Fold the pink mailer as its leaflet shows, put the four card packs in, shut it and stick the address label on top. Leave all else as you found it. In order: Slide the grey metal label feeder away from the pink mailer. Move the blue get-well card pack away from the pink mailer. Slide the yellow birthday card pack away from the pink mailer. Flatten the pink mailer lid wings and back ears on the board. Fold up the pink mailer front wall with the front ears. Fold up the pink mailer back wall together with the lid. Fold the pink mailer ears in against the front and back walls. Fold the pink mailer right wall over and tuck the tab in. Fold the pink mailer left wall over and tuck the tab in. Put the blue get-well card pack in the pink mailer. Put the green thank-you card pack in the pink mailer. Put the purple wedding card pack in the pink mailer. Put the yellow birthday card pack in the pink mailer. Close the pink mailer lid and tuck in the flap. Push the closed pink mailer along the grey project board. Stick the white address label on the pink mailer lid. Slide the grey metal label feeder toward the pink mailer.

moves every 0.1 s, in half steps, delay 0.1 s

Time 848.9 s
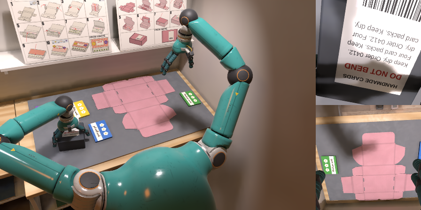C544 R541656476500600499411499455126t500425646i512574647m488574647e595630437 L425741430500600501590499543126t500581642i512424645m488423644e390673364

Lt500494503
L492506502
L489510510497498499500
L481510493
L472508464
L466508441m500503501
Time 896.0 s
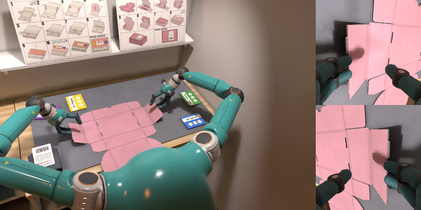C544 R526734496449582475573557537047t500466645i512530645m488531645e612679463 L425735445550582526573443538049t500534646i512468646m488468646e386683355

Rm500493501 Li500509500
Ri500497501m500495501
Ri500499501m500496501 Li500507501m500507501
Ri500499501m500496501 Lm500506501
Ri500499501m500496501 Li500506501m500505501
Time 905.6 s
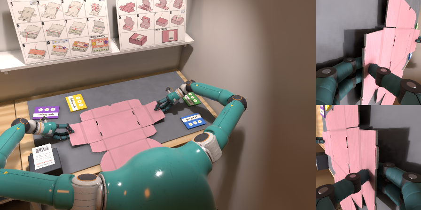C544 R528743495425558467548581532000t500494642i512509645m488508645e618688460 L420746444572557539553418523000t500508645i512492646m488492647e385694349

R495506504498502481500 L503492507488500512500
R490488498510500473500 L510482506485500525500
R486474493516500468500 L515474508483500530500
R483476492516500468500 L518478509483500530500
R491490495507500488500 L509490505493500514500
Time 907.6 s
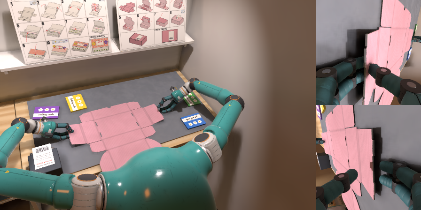C544 R537744500426556463550583525033t500475645i512525646m488525647e617689461 L420747445574556538550417525000t500508645i512493646m488493646e385696351

R475472556499504503500t500491500i500510499m500510499 L504466494517500508500e496470469
R472472557499504503500i500501500m500501500 L505464491518500509500
R460478552496506506500t500492500i500501500m500502500 L505464491518500509500t500483491m500513494
R444486546494506511500i500501501m500501501 L505468491518500509500
R429498531492506517500 L504476494511500506500
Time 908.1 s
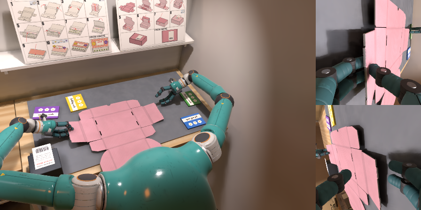C544 R531737514422552465548585521055t500465645i512537646m488537646e605693467 L420739443570555545556418514000t500508645i512492646m488494646e385690344

R418510514492504521500t500498500 L501490497
R412516506491504524500
R414518505491506524500
R444514502494504516500
R478504499
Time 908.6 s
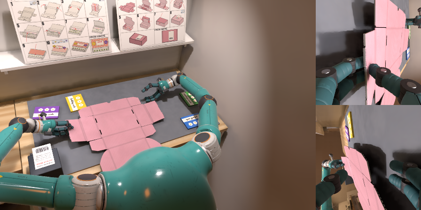C544 R509739519413534465531594513062t500460645i512539647m488539647e587704472 L421736442569555548558419510000t500508645i512492646m488494646e385688341

hold
Li500515493m500513495
R499502498t500503500i500497500m500497500
R477502489t500505500i500495500m500495500
R451502475e501494502
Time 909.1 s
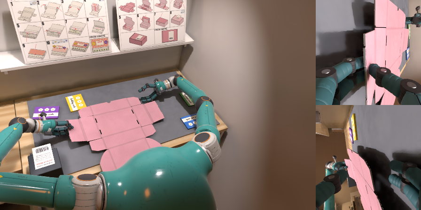C544 R506739519412531465529595512061t500460645i512539647m488538647e585706472 L421736442569555548558419510000t500508645i512492646m488494646e385688341

R435502464500498500500t500505500i500495500m500495500e496494502
R432500463t500501500i500498500m500498500
R441502468502500504500t500506499i500495499m500495499
R452498474505500506500t500505500i500494500m500494500
R466500480510500506500t500512500i500488500m500488500
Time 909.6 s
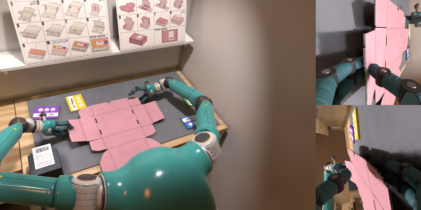C544 R491740511412530464528595512050t500466645i512533647m488533647e584706472 L421736442569555548558419510000t500508645i512492646m488494646e385688341

R478500486510500506500t500511500i500488500m500488500
R486500489511500508500t500505499i500496499m500496499
R487498491511500508500t500501500i500498500m500498500
R487498491510500506500t500501500i500498500m500498500
R488500493508500507500t500508499i500493499m500493499
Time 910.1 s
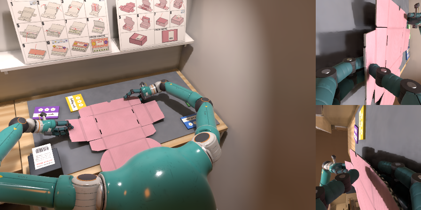C544 R484739507410528467521595521028t500477645i512522646m488522646e585708471 L421736442569555548558419510000t500508645i512492646m488494646e385688341

R491502495t500513496i500490497m500490497
Rt500514495i500489496m500489496
Rt500510496i500492497m500492497
Rt500508497i500492498m500492498
R503502501
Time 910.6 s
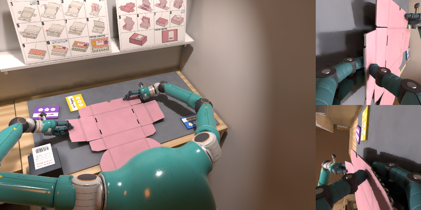C544 R482740506409526468518595524003t500491641i512511643m488511643e585709471 L421736442569555548558419510000t500508645i512492646m488494646e385688341

Rt500505499i500495499m500495499
R503502501t500506499i500495499m500495499
Ri500495499
Rt500507498i500494499m500494499
Rt500508497i500493498m500493498
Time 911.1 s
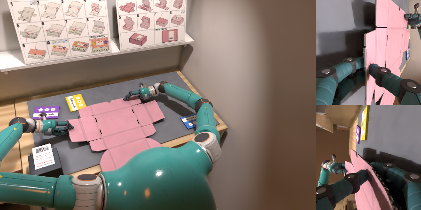C544 R483740506409526468518595524000t500493642i512509644m488509644e585709471 L421736442569555548558419510000t500508645i512492646m488494646e385688341

Ri500492498
Rt500509496i500492497m500492497
R500500500499500498500i500491497
R502506504497500499500 L499508507497500499500
R502512508495500498500m500492497 L498518514491500495500
R502516510495502498500 L498524519489502494500
R502514510496502497500 L498524519489502494500t500485493i500513494m500511496
R503510505496500497500 L499516512491500495500t500494497i500506497m500505498
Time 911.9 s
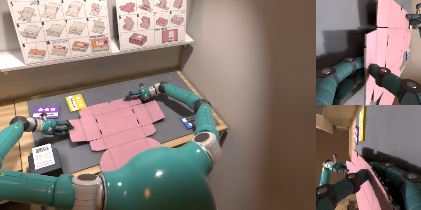C544 R483742507409526467520596521000t500493642i512508645m488508645e584710471 L420739444570555544556418513000t500508645i512493646m488494647e385691345

L500506504t500501500i500499500m500500499
R499502498500500500500 Lt500502500i500498500m500499500
Lt500503500i500497500m500497500
Lt500504500i500496500m500497500
Lt500509500i500491500m500490499
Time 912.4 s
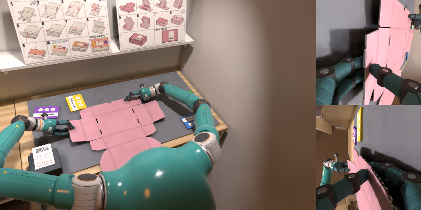C544 R484743508409527467521596520000t500493642i512508645m488508645e583710471 L420741446572555542554418517002t500510645i512490646m488491647e385693348

Li500493500
Lm500493500
hold
hold
hold
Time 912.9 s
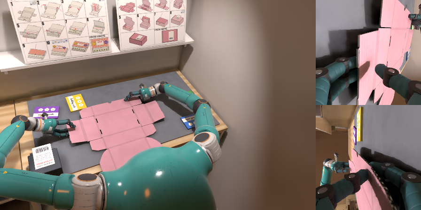C544 R484743508409527467521596520000t500493642i512508645m488508645e583710471 L420741446572556542554418517020t500519645i512483646m488482647e385693348

Lt500503500i500497500m500497500
L496498497t500507500i500492500m500493500
L491498495
L477492484
L463486473
L459478469497498504500t500510500i500491500m500491500
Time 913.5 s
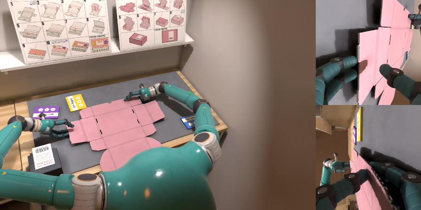C544 R484743508409527467521596520000t500492642i512508645m488508645e583710471 L417740444572556542554418517033t500526645i512475646m488475647e385692347

L462474471494498505500t500513500i500487500m500487500
L476468482489498510500t500512500
L492466493484498514500
L504462500483498517500
L507462501482500517500t500502500i500498500m500498500
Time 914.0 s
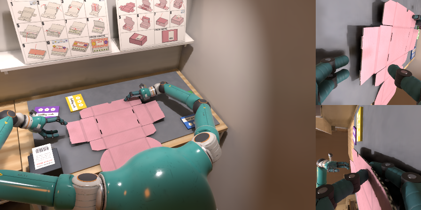C544 R484743508409527467521596520000t500492642i512508645m488507645e583710471 L411732438566565538561424525058t500538645i512463646m488463647e385685342

L515462504481500520500t500510500i500490500m500490500
L525462510481500520500t500510500m500490500
L534466517482498522500i500491500m500491500
Re500502500 L546472523484500523500e509474547
L557480528487500524500
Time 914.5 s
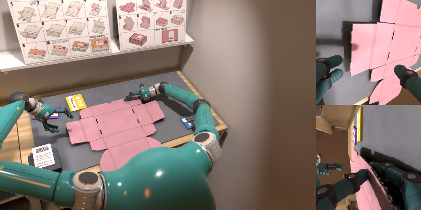C544 R484743508409527467521596520000t500492642i512508645m488507645e583710471 L416723440551582526573443537078t500548645i512453646m488453647e386679349

L568486532489502523500t500502500i500498500m500498500
L583496536490508525500t500510500i500490500m500490500
L596504539490512527500t500510500
L602512538490516527500
L603518536492520526500e550486602
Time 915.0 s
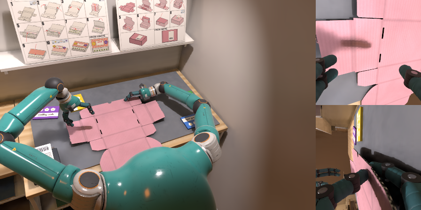C544 R484743508409527467521596520000t500492642i512508645m488507645e583710471 L438722449532594515586465536095t500557646i512444646m488444647e391675369

L604522533492520526500
L603522531492520526500t500501500
L603524531491520524500
Rt500510496i500491496 L601524532493520523500
R500502500511494506500 L586540528494518520500
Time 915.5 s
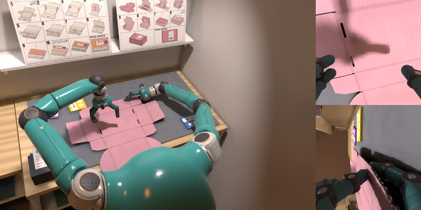C544 R484743508409527467521596520000t500492642i512508645m488507645e583710471 L465728458510599503597490520099t500559645i512443646m488443647e408672396

R500504500525488510500 L567562521497514517500
R500504500533484513500 L538578511498508510500
R499506498537482513500 L513584505e513536514
R501506497537482513500t500511495i500489495m500494498 L500570500e499528503
R502506499535482514500 L500548500
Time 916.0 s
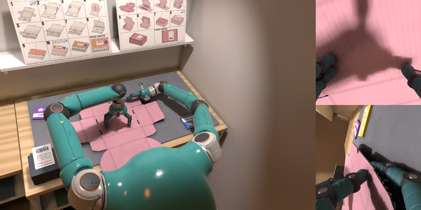C544 R484743507411527463508589546000t500492643i512510645m488505645e580712471 L477746461500600499599501512099t500559645i512443646m488443647e424678410

R501504502525488510500 L500530500
Li500500501
Ri500488495m500492495 Li500501502
hold
Lt500501500i500502502
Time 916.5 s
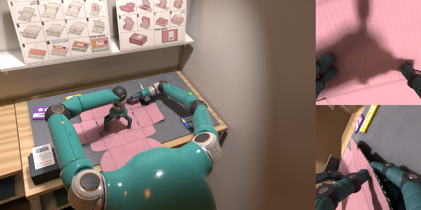C544 R484744507412529462501581558000t500493643i512509645m488507646e579712471 L477748462498600501599502512100t500558645i512441646m488442646e424680410

hold
R501500502 L496522497
R503500501 L496524497t500502500
R505496497510494506500t500505498i500494498m500495498
R506488490526488512500t500499500i500500501m500499500 L497524499i500503501
R506480484539484513500t500498500i500502500m500501500e525484501 Li500502501
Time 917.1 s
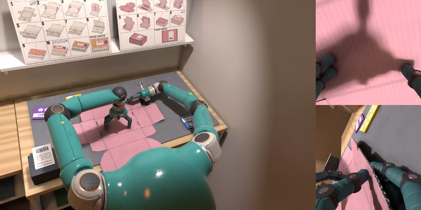C544 R485744506412529461499579561000t500493643i512509645m488508647e580712471 L477748462499600501599501512100t500559645i512441647m488442647e424680410

R503474479544482510500t500497500 L497522499t500501501
R501476475545480507500t500499500
R503480474546480505500t500498500i500498498m500497498
R503482474546478505500t500494501i500502499m500504498 Li500503501
R504486471545476506500t500492501i500504499
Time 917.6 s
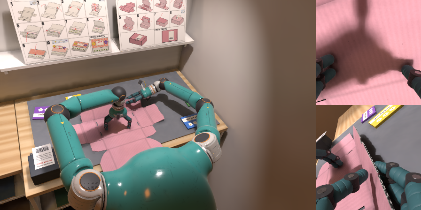C544 R486740501416538461483549585006t500491643i512515646m488514648e587708471 L477749462500600500599500512100t500559646i512442647m488442647e424680410

R504488471545476506500t500491502i500504500m500504498
R505492473544476504500i500502500m500501498 Lt500502500
R508494474543474502500t500496501
R510496473540474496500i500497499m500497498
R514502460533480486500m500496498e521458501 Lm500499500
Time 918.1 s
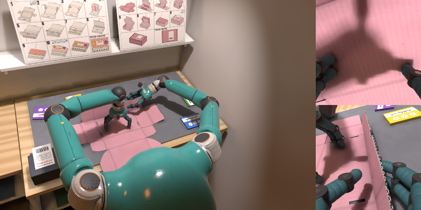C544 R489738494423551463463511592025t500481645i512525647m488523647e592703471 L477749462500600500599500512100t500559646i512442647m488442647e424681410

R523510441524490476500i500495498m500495498
Rt500502499i500497499m500497499
R495498509497498504500t500507498i500495499m500492499
R482492537486500518500t500506498
R483496534478506519500t500500499i500499500m500494499
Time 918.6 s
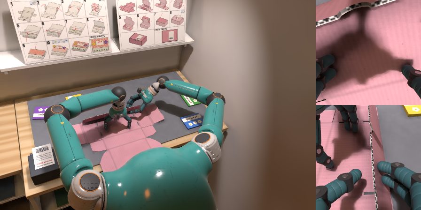C544 R492739488431564466456499590024t500482644i512521646m488526646e596697470 L477749462500600501599500512100t500559646i512442647m488442646e424681410

R487498524471514514500t500491502i500504501m500501500
R490498520462522504500t500489502i500505501
R491500519454526497500t500490502i500506501m500505501
R492502521452526496500i500505501m500504501
R492504521450524497500t500495500i500504500m500505500
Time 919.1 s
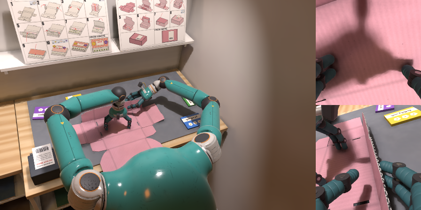C544 R488738494421547462469523592032t500476645i512524647m488525647e592704471 L477749462500600501599500512100t500559646i512442647m488442646e424681410

R493504523450524497500
R515496528461518496500
R555480536481508498500e521484497 Lm500498501
R582466543m500499500e534468497
R592462545500500500500
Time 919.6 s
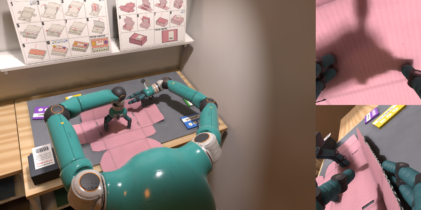C544 R492736501415535460485556582041t500471645i512528647m488531647e592706470 L477749462500600501599500512100t500559646i512442647m488442647e424681410

R592466545m500496500 Lt500501499m500498500
R592464545 Li500503500
R587464521492504493500t500495500i500505500m500503500 L496512502499498498500
R584464481479512479500m500505500 L493494508499494498500
R581464451470516470500 L483486526499482498500
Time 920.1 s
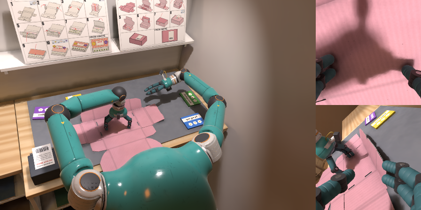C544 R517725511415536461487557581041t500471645i512529647m488528647e601698468 L477749462499600500599501513100t500560645i512442647m488442647e424681410

R583462441469518466500 L476484547501468497500t500500501i500501500
R580468436468518469500 L472496557502460499500i500498500m500501500
R575474429467516471500 L473504559500460500500t500499501
R565488421469512477500 L480516542500470500500t500499500
R552502409474508483500 L490526520
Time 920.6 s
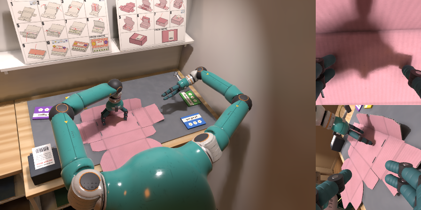C544 R538717495421549462519577561049t500466645i512533647m488533647e624681455 L471747474500600499592500540100t500560646i512443647m488441647e428681413

R535518402478502491500 L497526504
R522530401481498498500 L497522499m500501500
R512538404483496501500
R510540405484496503500 L497522499m500502500
R511540402484496503500
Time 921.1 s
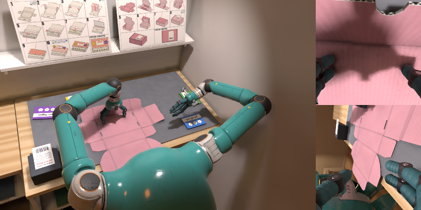C544 R547721469424546455526586544049t500466645i512533647m488533647e634668440 L470749476500600500589500545101t500559645i512442646m488441646e430683414

R511538402484496503500
R511538402485496505500e510482475
R512538404486498504500e509490481 Lt500500501m500503501
R507528426487498501500 Li500501501
R504514465
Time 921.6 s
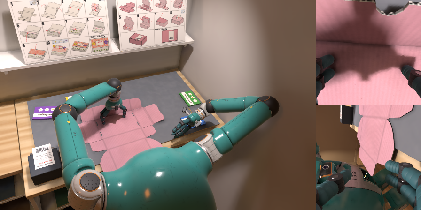C544 R551731442423536448522592532049t500466645i512533647m488533647e637662433 L470749476500600500589500545101t500559645i512442646m488441646e430682414

Lm500504501
hold
hold
Li500501501m500504501
hold
R498502505
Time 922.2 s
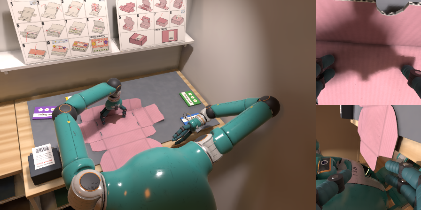C544 R551733437423535446522593529049t500466645i512533647m488533647e637662433 L470748476500600500589500545101t500559646i512442646m488441646e430682414

Lm500505501
hold
hold
R502522462495500503500
R502544424488504508500 Lm500505501
R490562423486514518500
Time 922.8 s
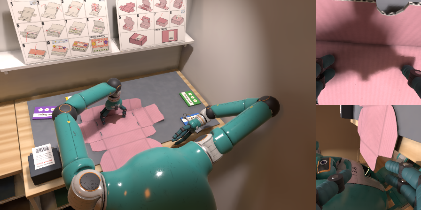C544 R551735434423534445521594528049t500466645i512533647m488533647e637662433 L470748476500600500589500545100t500559646i512442647m488441647e430682414

R476570440488522521500
R459554455492520517500 Lm500505501
R445530464498512510500
R439512469 Lm500506501
R438504472500502500500
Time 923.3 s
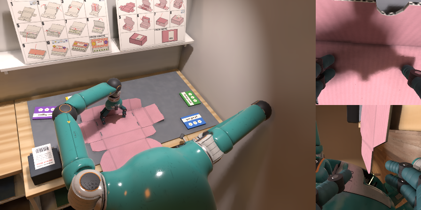C544 R543748418412517455510598517049t500466645i512533647m488533647e636677440 L470748476500600500589500545100t500559646i512442647m488441647e430682414

R439500473
R444500475
R465500486
hold
Lt500499500
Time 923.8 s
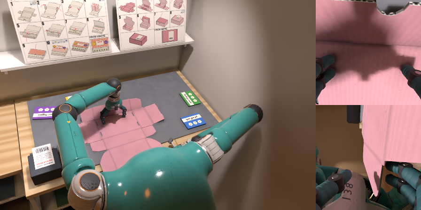C544 R529749411412517456510598517049t500466645i512533647m488533647e634688446 L470748476500600500589500545100t500559646i512442647m488442647e430682414

hold
R499500503
R496494502 L498520501
R494486505497498499500 L498518501m500506501
R491464522483498492500
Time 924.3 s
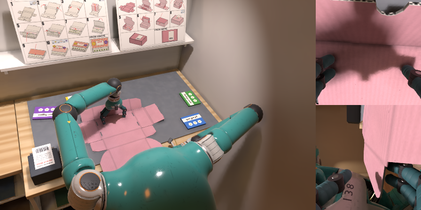C544 R528748411412517456511598517049t500466645i512533647m488533647e634687445 L470748476499600500589500545100t500559645i512442647m488442647e430682414

R486444540467498487500t500499500i500501500m500501500
R480442556461502483500
R474452567463510482500
R470464576466520483500 Li500501500
R465474581469526481500t500499500m500501500
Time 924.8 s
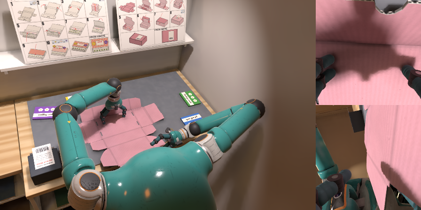C544 R524735424412516454524596488051t500466645i512535647m488534647e633679445 L470748477499600500589501546100t500559645i512442647m488442647e430682414

R462484580470528479500
R460492580471528476500
R461500578473528475500
R462506573476528473500t500498501i500499500m500501500
R465506567476526473500e479490521
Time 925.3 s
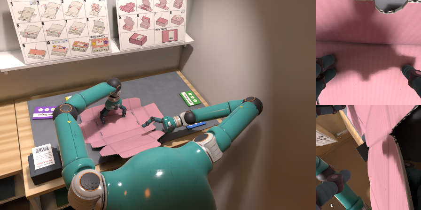C544 R514732445407525472536582456053t500465645i512536647m488535647e631678448 L470749477499600500589500546100t500560645i512442647m488442647e430682414

R470506558473522475500t500499500i500499499
R479510545465518481500
R489516534458518486500 Lt500498500
R495520527457520489500i500498500
R495520522458520491500i500498500
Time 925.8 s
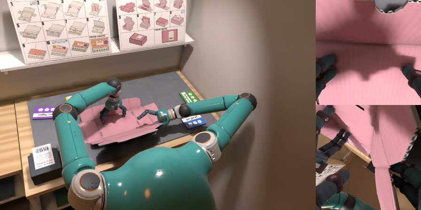C544 R508735457408534479538557427056t500464645i512536646m488538647e625678453 L470749477499600500589501546100t500560645i512442647m488442647e430682414

R493518514458520491500m500497499 Lt500498501m500505501
R492516511458520491500i500500501m500495499
R490514507458520491500i500501500m500494499
R489514505457520489500m500493500 Lt500497501
R491514504457522489500m500493500 Lm500504501
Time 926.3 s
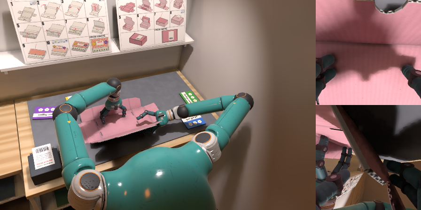C544 R507739460408534483526522406056t500464645i512535647m488539646e623680456 L470748477499600500589500546100t500560645i512442646m488442647e430682414

R491514504459522488500m500493500
R491516500459522488500m500493500
R491516500461522487500m500493500
R493516499460522486500m500493499
R493516499460522486500m500493499
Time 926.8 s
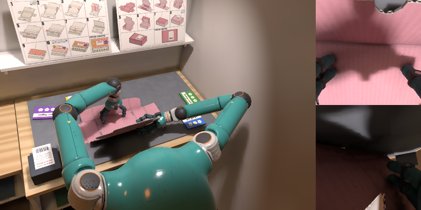C544 R505742461409539487507484402055t500464645i512536646m488537647e620680457 L470748477500600500589500546100t500559646i512442646m488442646e430682414

R493516499458524486500
R493516499458522486500t500503500i500497500m500497500
R494510505461512487500t500506499i500496500m500495500
R497506512462500489500t500516497i500488499m500488499 Li500502501
R497504517459494488500t500525493i500481496m500479496
